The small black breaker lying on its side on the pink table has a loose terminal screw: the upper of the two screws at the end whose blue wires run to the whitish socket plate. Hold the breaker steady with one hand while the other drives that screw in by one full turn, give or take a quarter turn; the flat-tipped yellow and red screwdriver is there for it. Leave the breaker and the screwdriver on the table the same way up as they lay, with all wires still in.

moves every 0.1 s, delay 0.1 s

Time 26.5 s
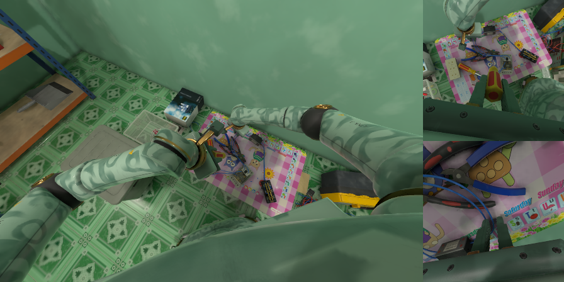C566 R537680339511599509434500575014e574580297 L504605283543587526543506410025e414582254

hold
hold
R500500500501500500486
hold
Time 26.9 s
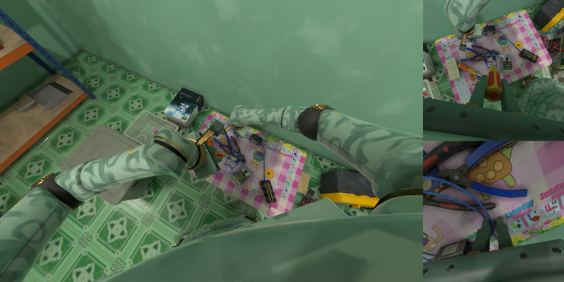C566 R537681339511599509434501575014e572580297 L504605283543587526543506410025e414582254

hold
hold
hold
hold
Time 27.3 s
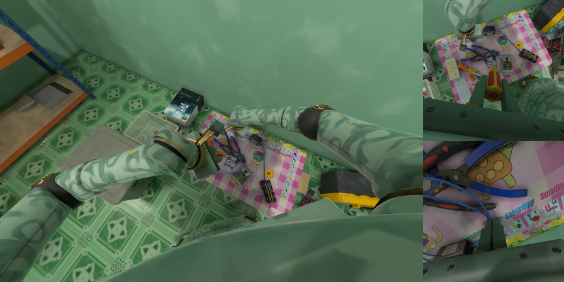C566 R537681339511599509434500575002e572580297 L504605283543587526543505410025e414582254

hold
hold
hold
hold
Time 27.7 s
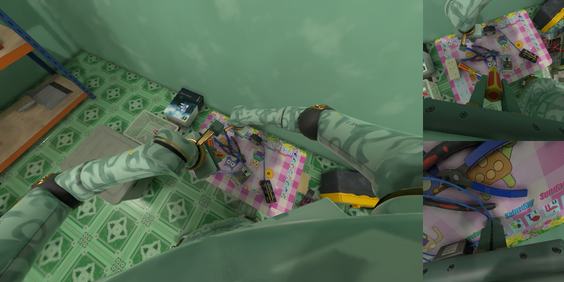C566 R537681339511599509434500575002e572580297 L504605283543587526543505410025e414582254

hold
hold
hold
R499496500
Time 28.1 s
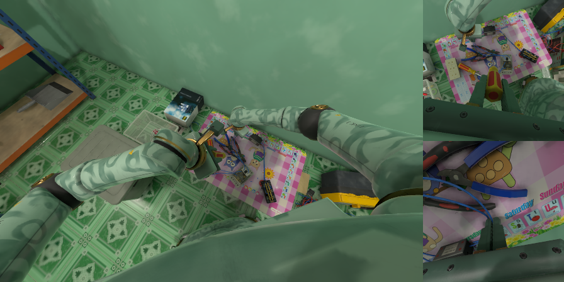C566 R537681339511599509434500575002e572580297 L504605283543587526543505410025e414582254

R499492501
R499490502
R499491501
R499494500
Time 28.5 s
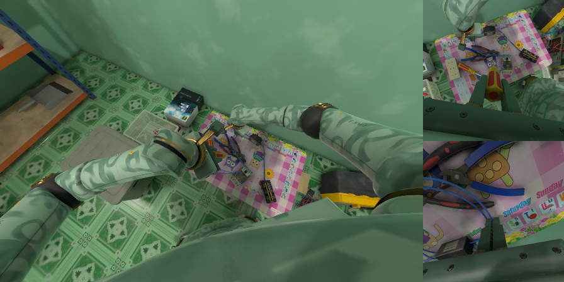C566 R537679339511599510434500575002e574579298 L504605283543587526543505410025e414582254

hold
hold
hold
R500500499496499497500
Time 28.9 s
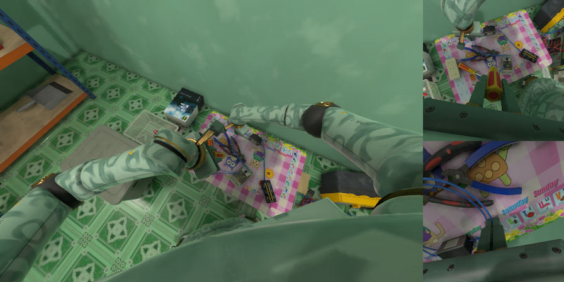C566 R536678339511599509434500575002e575578298 L504605283543587526543505410025e414582254

R500501499493498493500
R500501499492498491500
R501501498493498491500
R501501499493498491500
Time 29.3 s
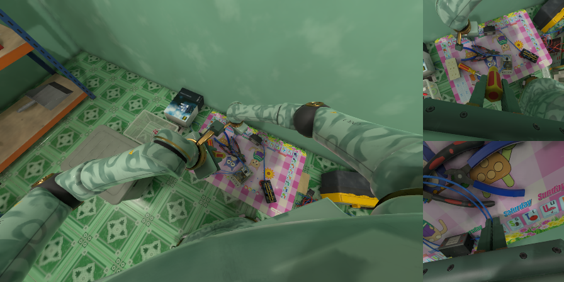C566 R537678339519598502433511574002e567579299 L504605283543587526543505410025e414582254

R501501499493498492500
R500500498495499495500
hold
R501499500500499499500
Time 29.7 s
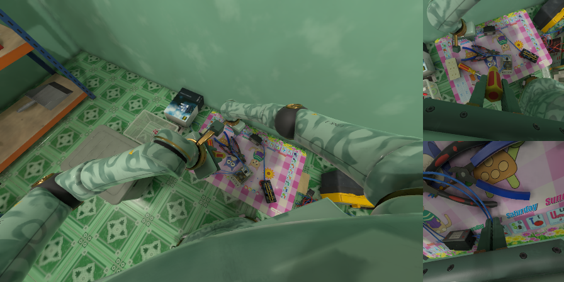C566 R537679339529596493433525570002e555580298 L504605283543587526543505410025e414582254

hold
R500499500500500500500
hold
hold
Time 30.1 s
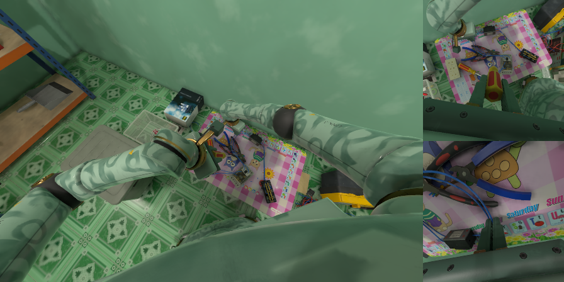C566 R537679339530595493433526570002e554580298 L504605283543587526543505410025e414582254

hold
hold
hold
hold
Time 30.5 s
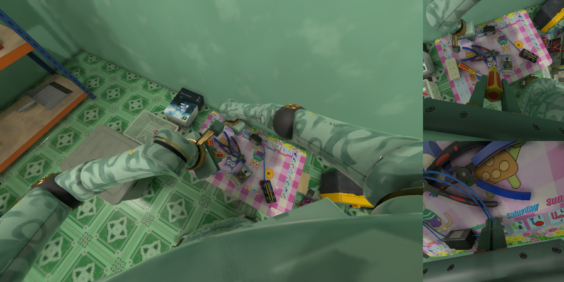C566 R537679339529595493433526570002e554580298 L504605283543587526543505410025e414582254

hold
hold
hold
hold
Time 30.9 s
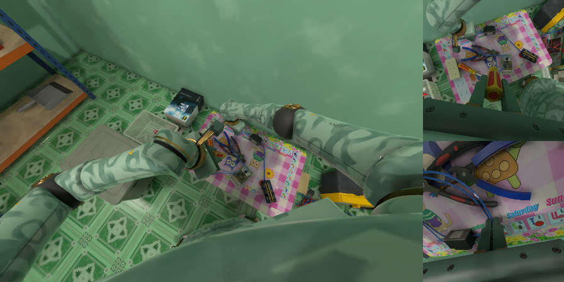C566 R537679339529595493433526570002e554580298 L504605283543587526543505410025e414582254

hold
hold
hold
hold
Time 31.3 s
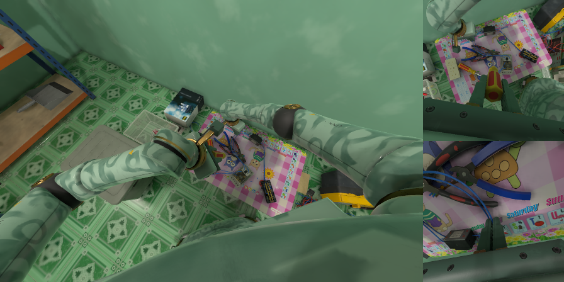C566 R537679339529595493433526570002e554580298 L504605283543587526543505410025e414582254

R500498500503503498500
R499497501505505496500
R499496502506506495500
R500496502506507495500
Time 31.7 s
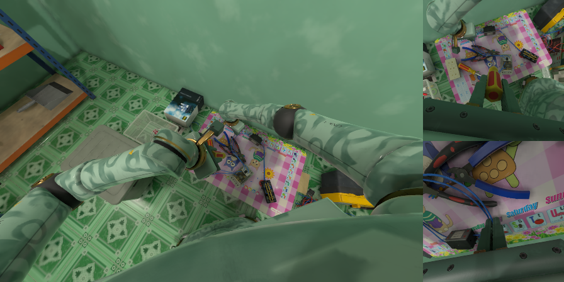C566 R537678339532595495437525573002e554580298 L504605283543587526543505410025e414582254

R500496502507507496500
R500496502507506496500
R500496502506506495500
R499496502506506495500
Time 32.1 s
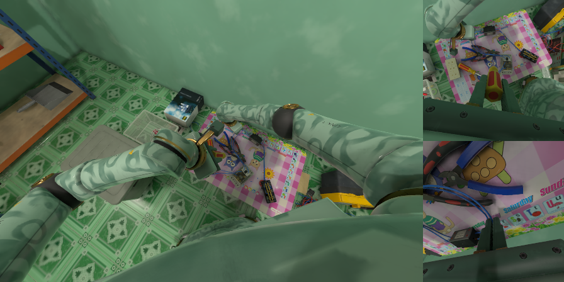C566 R537677340538592501447521582002e553580298 L504605283543587526543505410025e414582254

hold
hold
hold
hold
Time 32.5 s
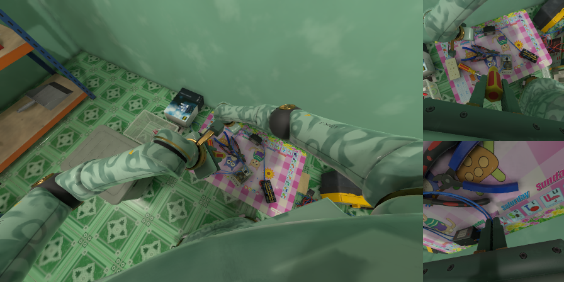C566 R537676341542591503451519585002e551580298 L504605283543587526543505410025e414582254

hold
hold
hold
hold
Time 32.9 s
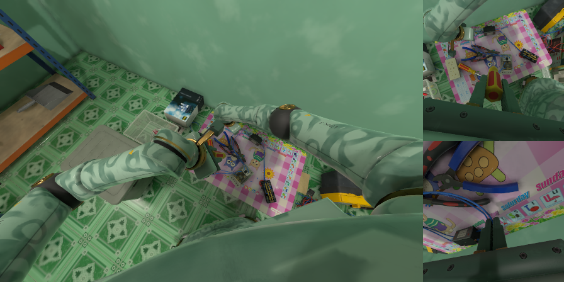C566 R536676341542591503451519585002e551580298 L504605283543587526543505410025e414582254

hold
R501502500
R502504500
R502506500
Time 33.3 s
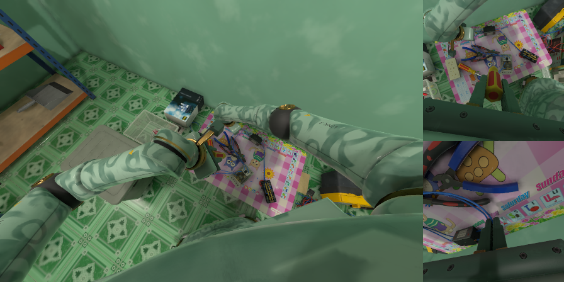C566 R537677341542591503451519585002e551580297 L504605283543587526543505410025e414582254

R502506500
hold
hold
hold
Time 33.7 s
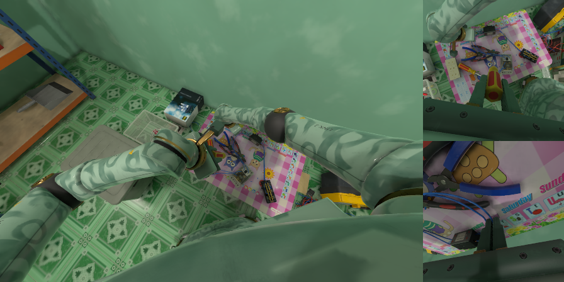C566 R537679341542591503451519585002e548581296 L504605283543587526543505410025e414582254

hold
hold
R500501500
R500502501
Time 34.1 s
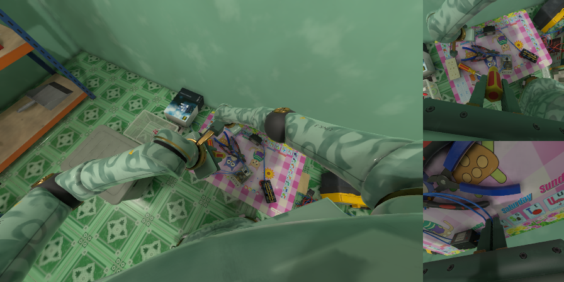C566 R537679341542591504451519585002e548581296 L504605283543587526543505410025e414582254

R500502500
R500501500
hold
R501500499
